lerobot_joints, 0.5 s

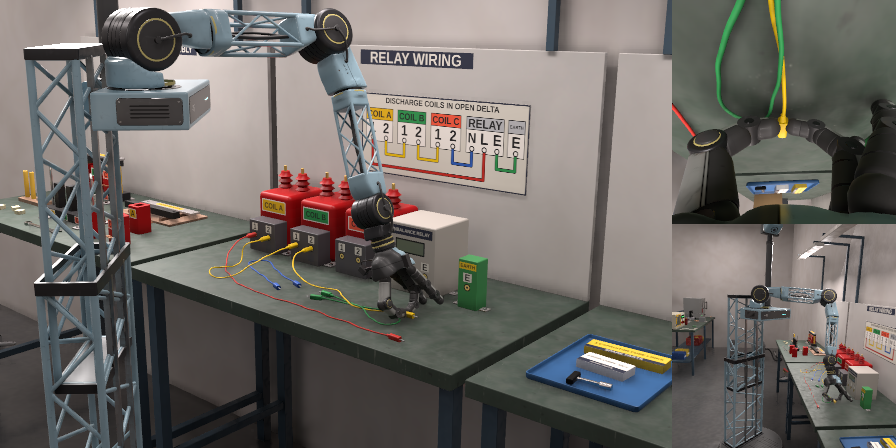R joints -39 86 -22 97 -9 -10 0, 666 133 13, 31 -19 -93, 66 75 7, 6, tips 0 -17 157, 30 115 165, 0 12 161, -30 108 170. Torso joints 925. Base. Camera 458 -1898 763, 1 97 -24, 100 -1 0
{"j1.pos": -39.3, "j2.pos": 85.9, "j3.pos": -21.6, "j4.pos": 97.0, "j5.pos": -8.9, "j6.pos": -10.3, "j7.pos": 0.1, "grip.pos": 4, "thumb_x.pos": 0.0, "thumb_y.pos": -16.7, "thumb_z.pos": 156.6, "index_x.pos": 30.3, "index_y.pos": 115.0, "index_z.pos": 164.5, "middle_x.pos": 0.0, "middle_y.pos": 12.1, "middle_z.pos": 160.6, "ring_x.pos": -30.3, "ring_y.pos": 107.9, "ring_z.pos": 170.4, "t1.pos": 925.4, "forward.pos": 0.0, "left.pos": 0.0, "turn_left.pos": 0.0}

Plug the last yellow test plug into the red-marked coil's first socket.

{"j1.pos": -43.6, "j2.pos": 76.4, "j3.pos": -22.4, "j4.pos": 110.9, "j5.pos": -13.6, "j6.pos": -22.0, "j7.pos": -5.2, "grip.pos": 0, "thumb_x.pos": 0.0, "thumb_y.pos": -0.5, "thumb_z.pos": 147.4, "index_x.pos": 30.3, "index_y.pos": 100.2, "index_z.pos": 173.8, "middle_x.pos": 0.0, "middle_y.pos": -15.8, "middle_z.pos": 140.8, "ring_x.pos": -30.3, "ring_y.pos": 107.1, "ring_z.pos": 170.9, "t1.pos": 925.6, "forward.pos": -0.1, "left.pos": 0.0, "turn_left.pos": 0.0}
